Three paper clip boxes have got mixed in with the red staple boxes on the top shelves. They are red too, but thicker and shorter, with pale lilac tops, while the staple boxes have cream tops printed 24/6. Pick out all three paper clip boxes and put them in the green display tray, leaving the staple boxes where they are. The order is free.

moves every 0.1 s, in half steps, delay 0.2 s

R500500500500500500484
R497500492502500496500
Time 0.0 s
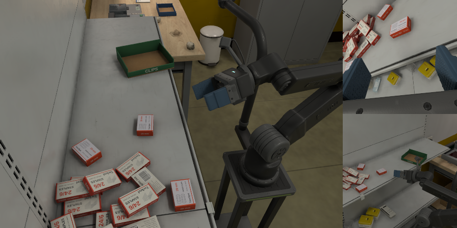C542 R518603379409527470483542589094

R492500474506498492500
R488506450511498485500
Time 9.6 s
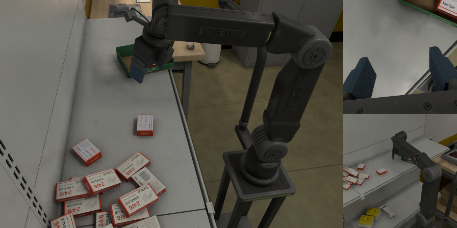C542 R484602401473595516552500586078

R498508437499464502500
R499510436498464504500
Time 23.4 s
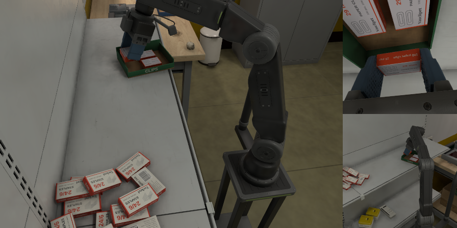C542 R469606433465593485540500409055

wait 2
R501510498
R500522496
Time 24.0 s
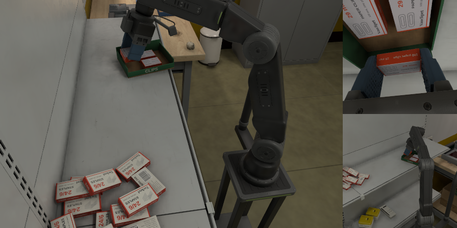C542 R469607433466593485540500408055

R500530500
R500518500500500500510
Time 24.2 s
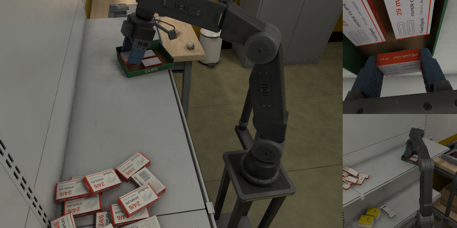C542 R469611432466593485540500409055

R500508500500500500508
hold
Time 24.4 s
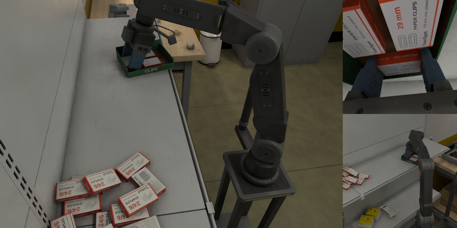C542 R469614432465593485540500409055

hold
hold
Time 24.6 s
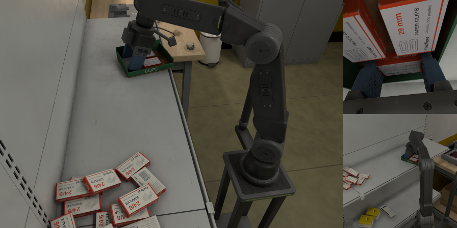C542 R469614432465593485540500409057

hold
hold
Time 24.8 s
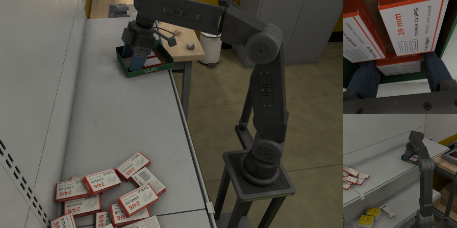C542 R469614432465593485540500409065

hold
hold
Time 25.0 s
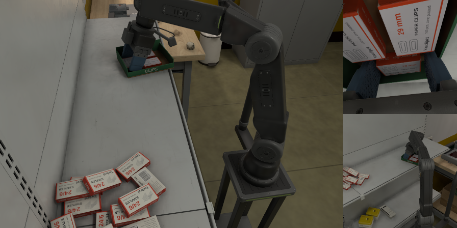C542 R469614432466593485540500409063

hold
R500484500
R504462500
R521438499
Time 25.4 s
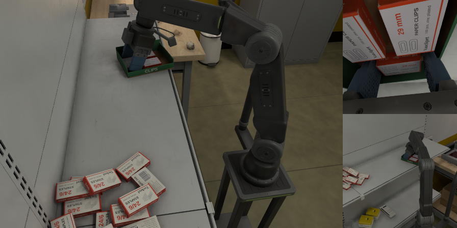C542 R469614432466593485540500409063

R542426495500500500531
R570434491
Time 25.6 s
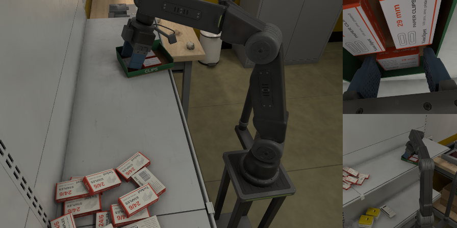C542 R470609432466593485540500409063

R590454487
R594474487
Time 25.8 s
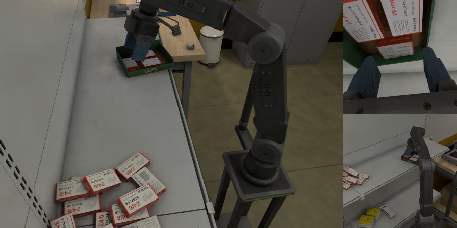C542 R475601432465593485540500408063

R589486488
R566492491
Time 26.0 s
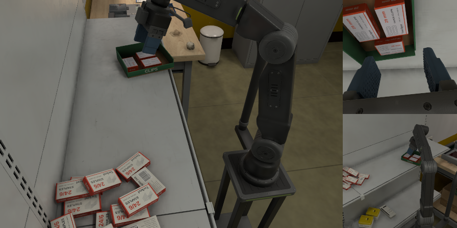C542 R485597430465593485540500409069

R543496493
R519500498
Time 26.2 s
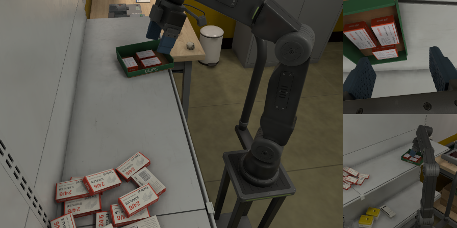C542 R494596429465592485540500408087

hold
hold
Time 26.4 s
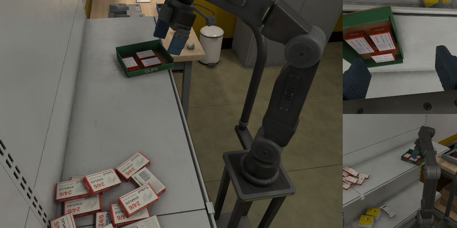C542 R498595429465593485540500408094

R500500500
hold
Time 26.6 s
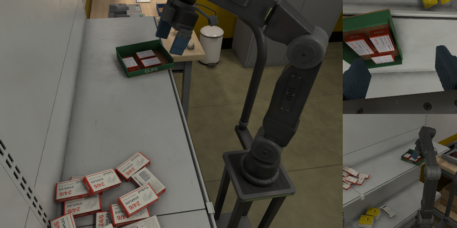C542 R498596429465593485540500409094

hold
hold
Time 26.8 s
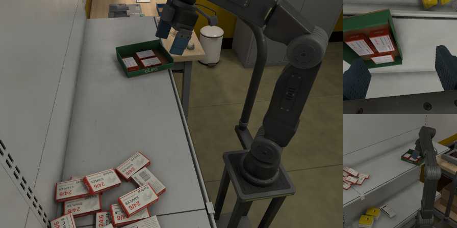C542 R498596429466593485540500409094

hold
hold
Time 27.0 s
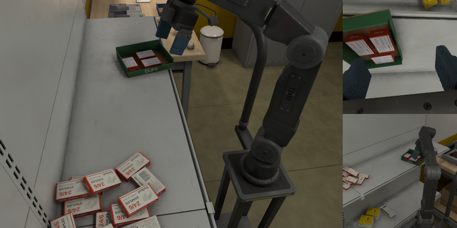C542 R498596429466593485540500409094

hold
hold
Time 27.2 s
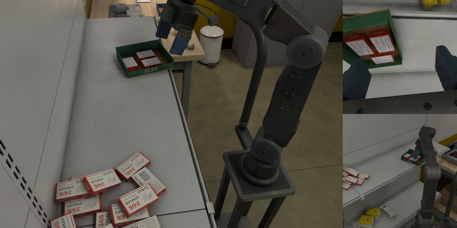C542 R498596429466593485540500409094

done
